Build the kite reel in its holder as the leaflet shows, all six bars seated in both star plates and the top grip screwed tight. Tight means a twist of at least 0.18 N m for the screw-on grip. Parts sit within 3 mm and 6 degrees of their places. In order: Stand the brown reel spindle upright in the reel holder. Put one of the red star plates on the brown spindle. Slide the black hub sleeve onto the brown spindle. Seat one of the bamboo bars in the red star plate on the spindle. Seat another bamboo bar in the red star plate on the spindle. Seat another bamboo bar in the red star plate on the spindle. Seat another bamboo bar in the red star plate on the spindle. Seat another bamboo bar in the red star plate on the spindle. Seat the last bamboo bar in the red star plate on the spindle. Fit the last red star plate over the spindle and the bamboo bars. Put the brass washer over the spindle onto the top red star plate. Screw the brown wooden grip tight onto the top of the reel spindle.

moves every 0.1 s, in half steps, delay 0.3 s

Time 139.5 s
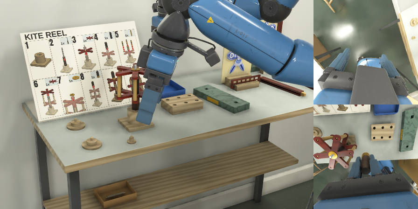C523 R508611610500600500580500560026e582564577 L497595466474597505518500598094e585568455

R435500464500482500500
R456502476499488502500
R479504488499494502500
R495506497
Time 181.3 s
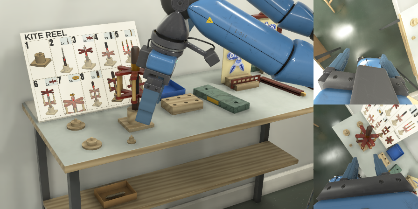C523 R517588590451586515496480598046e614574561 L496595466474597505518500598094e585568455

hold
hold
hold
hold
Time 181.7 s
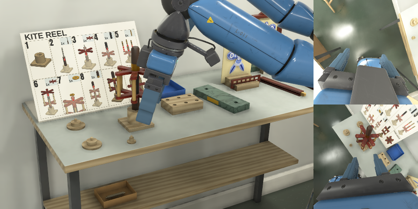C523 R517588590451586515496480598046e614574561 L497595466474597505518500598094e585568455

hold
hold
hold
hold
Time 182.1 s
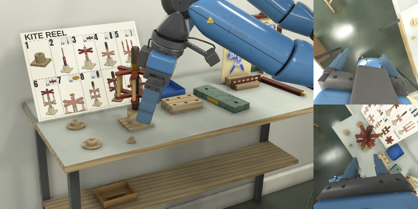C523 R517588590451586515496480598046e614574561 L497595466474597505518500598094e585568455

done
